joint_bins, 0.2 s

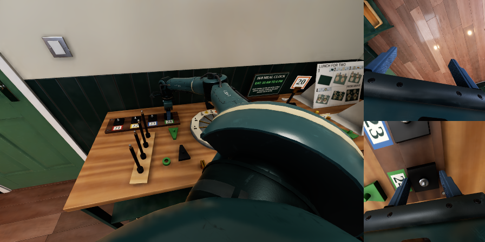R joints 80 56 -95 52 -85 76 -52, 526 -516 28, 1 1 -100, 74 -67 0, 61. L joints -32 79 56 122 95 -115 32, 291 439 221, 0 0 -100, -12 99 0, 110. Torso joints 365. Base. Head -53 40. Camera 80 -68 503, 46 -61 -64, -80 -60 0

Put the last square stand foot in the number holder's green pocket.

128 128 128 128 128 128 128 152 128 128 128 128 128 128 128 255 128 128 128 128 128 128
